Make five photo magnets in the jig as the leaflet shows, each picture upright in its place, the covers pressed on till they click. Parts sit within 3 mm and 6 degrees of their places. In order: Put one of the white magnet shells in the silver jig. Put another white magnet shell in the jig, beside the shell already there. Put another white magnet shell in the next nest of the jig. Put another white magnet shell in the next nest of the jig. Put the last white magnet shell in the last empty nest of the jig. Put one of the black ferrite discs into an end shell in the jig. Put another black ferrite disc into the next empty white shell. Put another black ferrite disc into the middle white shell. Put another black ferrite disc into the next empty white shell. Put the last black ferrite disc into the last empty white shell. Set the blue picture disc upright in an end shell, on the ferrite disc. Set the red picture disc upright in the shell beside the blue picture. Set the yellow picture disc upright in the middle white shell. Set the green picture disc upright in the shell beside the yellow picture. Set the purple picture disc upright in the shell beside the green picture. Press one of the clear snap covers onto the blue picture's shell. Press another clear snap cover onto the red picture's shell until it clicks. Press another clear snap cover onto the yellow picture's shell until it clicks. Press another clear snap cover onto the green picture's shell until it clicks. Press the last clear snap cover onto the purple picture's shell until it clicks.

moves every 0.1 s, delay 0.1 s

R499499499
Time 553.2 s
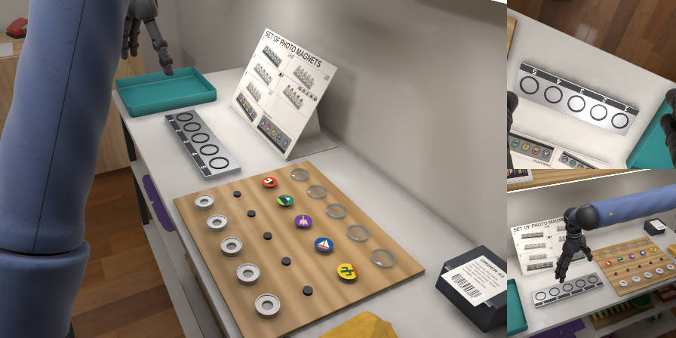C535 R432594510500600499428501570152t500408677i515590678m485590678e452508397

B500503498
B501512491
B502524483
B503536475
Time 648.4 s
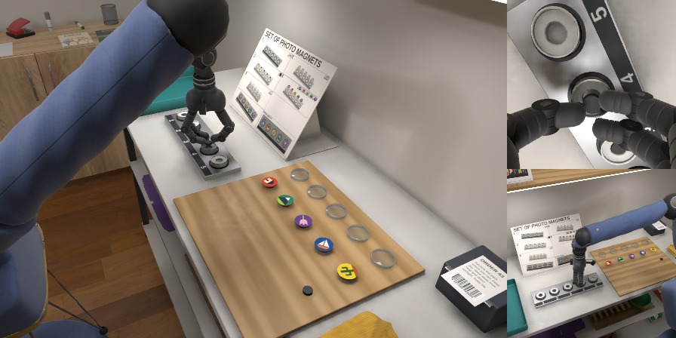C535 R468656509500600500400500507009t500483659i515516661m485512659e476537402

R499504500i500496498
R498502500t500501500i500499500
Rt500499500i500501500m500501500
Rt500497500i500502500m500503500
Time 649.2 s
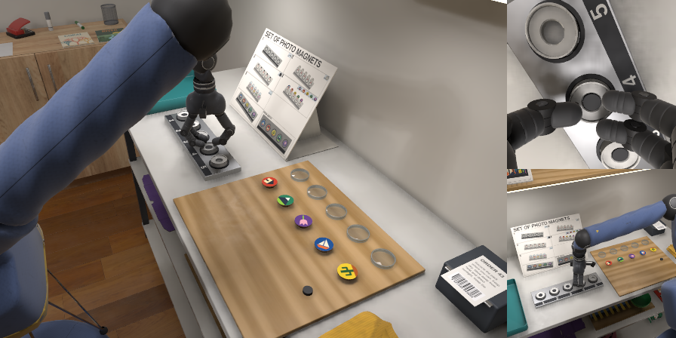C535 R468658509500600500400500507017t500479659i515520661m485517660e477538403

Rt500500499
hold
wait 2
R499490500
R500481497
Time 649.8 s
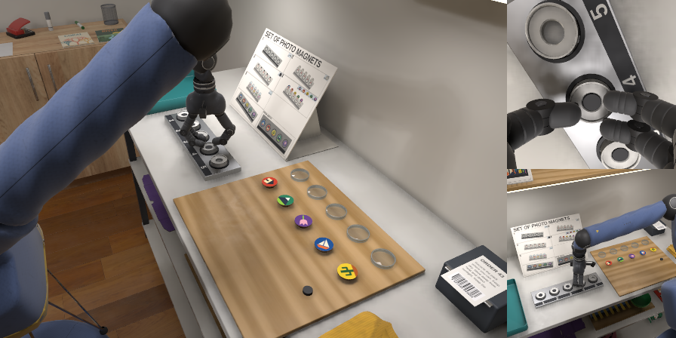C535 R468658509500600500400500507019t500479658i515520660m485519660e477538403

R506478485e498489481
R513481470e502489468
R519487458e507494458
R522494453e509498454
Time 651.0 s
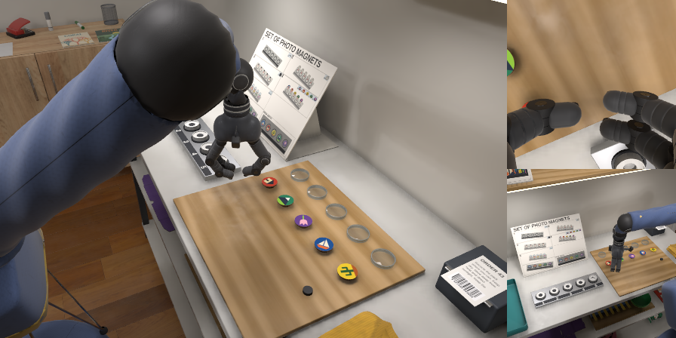C535 R493649455500600501400500507019t500479658i515520660m485519660e481535350

R523499450e496507456
R523499450e495509457
R523498451e495509458
R523499451e494510460
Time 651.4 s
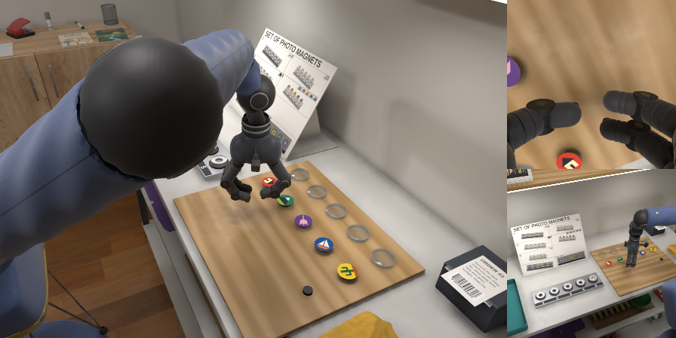C535 R504649433500600501400500507019t500479658i515520660m485519660e478538330

R523499451e492510461
R522498451e492511463
R523498452e492512465
R524499450e491513466
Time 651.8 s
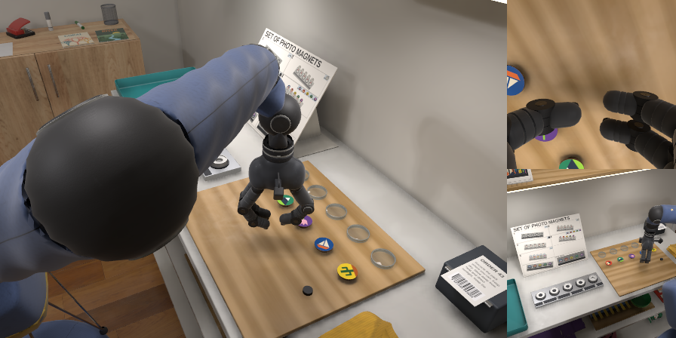C535 R514649410500600501400500507019t500479658i515520660m485519660e475542311

R523500451e491513468
R522502453e492514471
R519507458e495515475
R516512466e498515481
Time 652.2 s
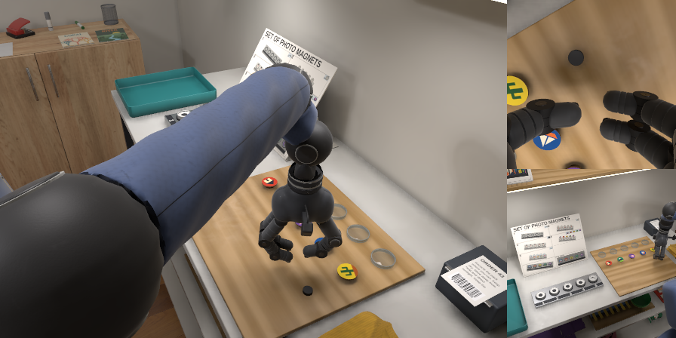C535 R524651389499600501400499507019t500479658i515520660m485519660e470548296

R510515479
R503514492
R500507499
hold
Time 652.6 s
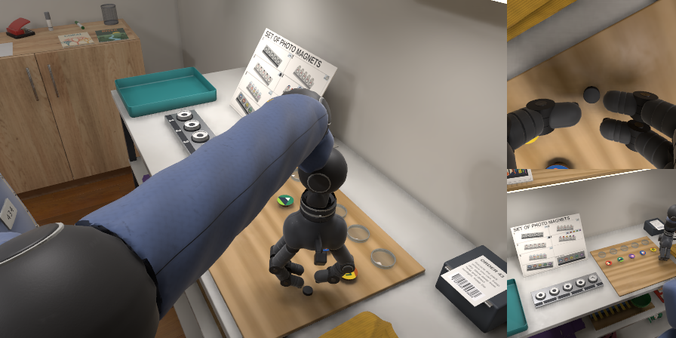C535 R528657381500600501400500507019t500479658i515520660m485519660e470554290

hold
hold
hold
R499507500
R499514500
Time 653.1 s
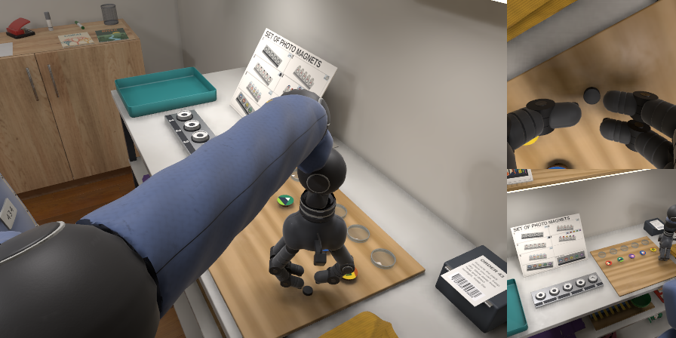C535 R528657381500600500400500507019t500479658i515520660m485519660e470554290

R499512501
R499506501
hold
R499499500
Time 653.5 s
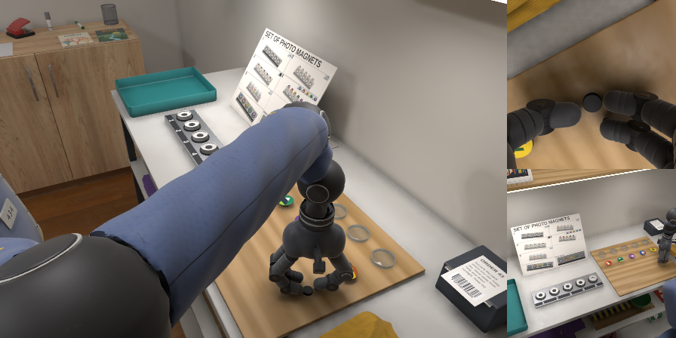C535 R528662381500600500400500507019t500479658i515520660m485519660e471556290

Rt500504500i500496500m500496500
Rt500505500i500495500m500495500
Ri500495500m500495500
Rt500504500i500496500
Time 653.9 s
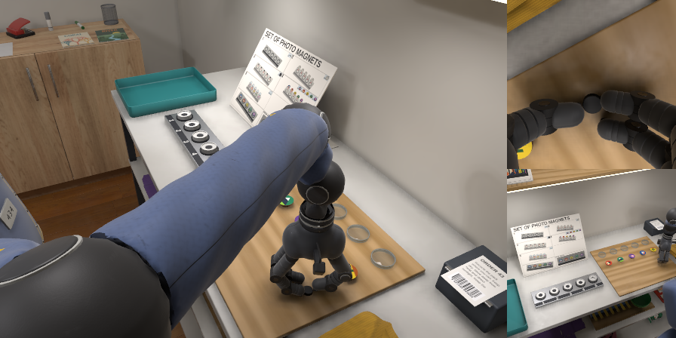C535 R528663381500600500400500507012t500482658i515517660m485516660e471556290

Rt500500499i500499499m500499499
Rt500501498i500498498m500499499
hold
Rt500503499i500496499m500498500
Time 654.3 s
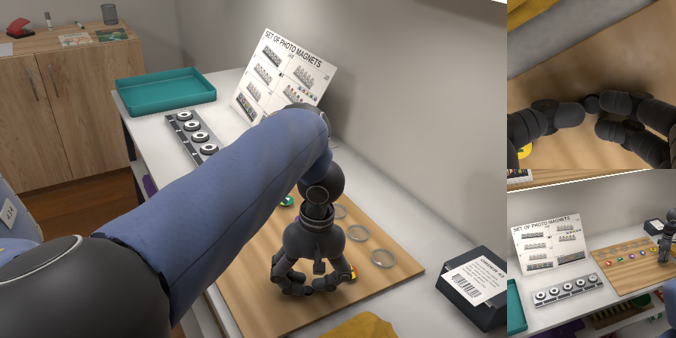C535 R528663381500600500400500507010t500482658i515516660m485514659e471556290

hold
hold
hold
R499491501i500496498
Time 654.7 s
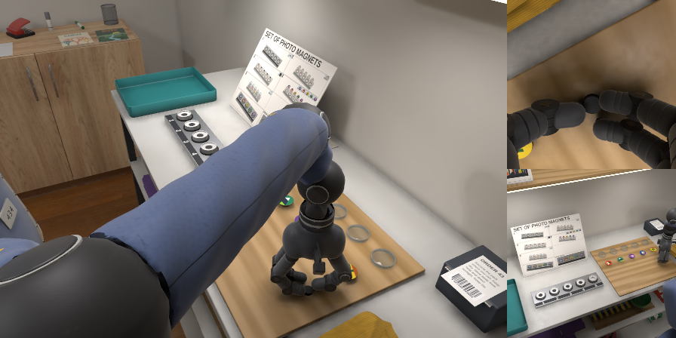C535 R528662381500600500400500507009t500483658i515516661m485512659e471556290

R498482503m500499499e496492502
R493474512e496486508
R487472524e499483515
R482478536e504484523
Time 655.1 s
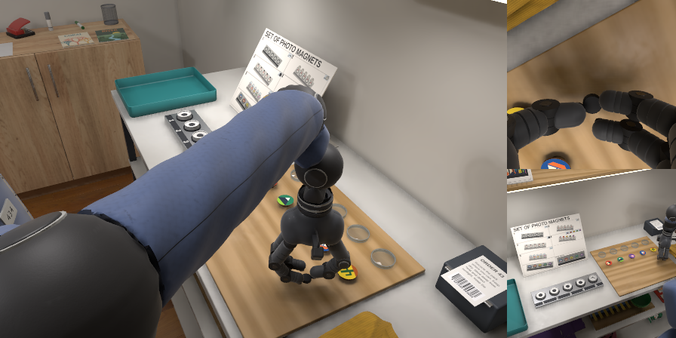C535 R527654384500600500400500507009t500483659i515516661m485512659e470552291

R479485544e507485528
R476492548e509487531
R476495548e510490531
R476497548e511492532
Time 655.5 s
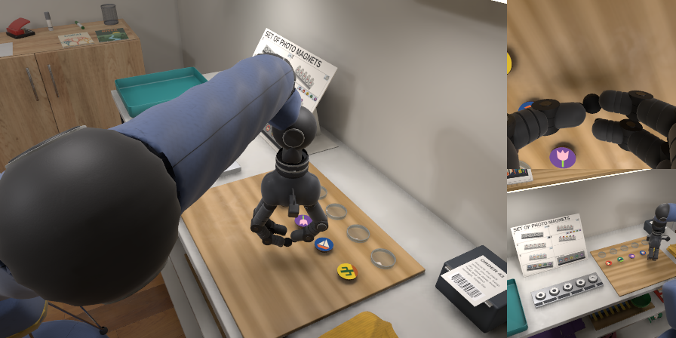C535 R518649404500600499400501507009t500483659i515516661m485512659e472544304

R476498547e511493533
R476499547e510493534
R476499548e510494535
R476498549e509495537
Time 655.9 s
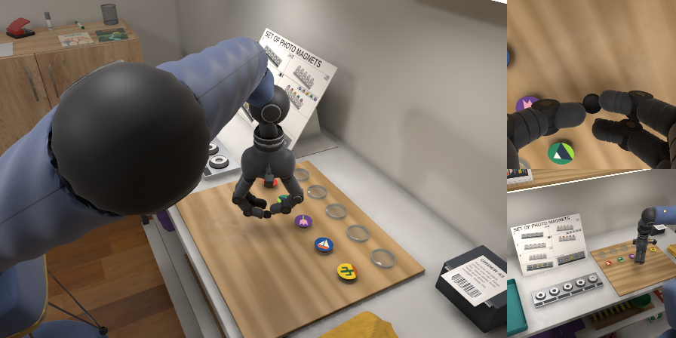C535 R508649425500600499400501507009t500483659i515516661m485512659e476539320

R476499548e508496538
R477498548e507496539
R476498548e507497540
R476499548e506498541
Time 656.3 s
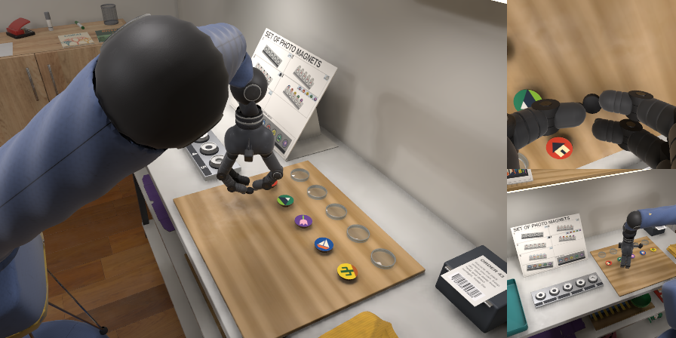C535 R498649446500600499400500507009t500483659i515516661m485512659e479536339

R476499548e504498542
R476498549e502499543
R476498548e501500543
R477499547e500501543
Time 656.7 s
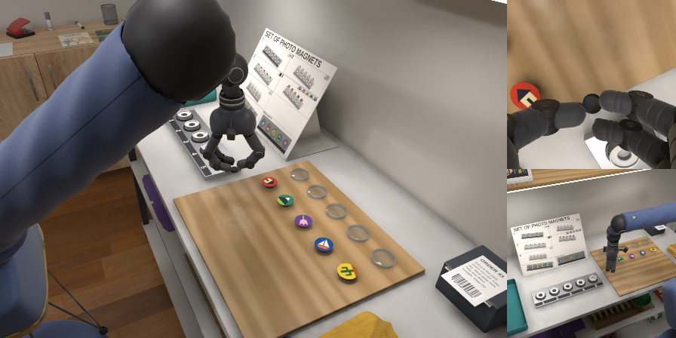C535 R488649468500600499400501507009t500483659i515516661m485512659e480533359

R477500546e499502542
R479504542e500504540
R482508536e501507534
R489511522e504509522
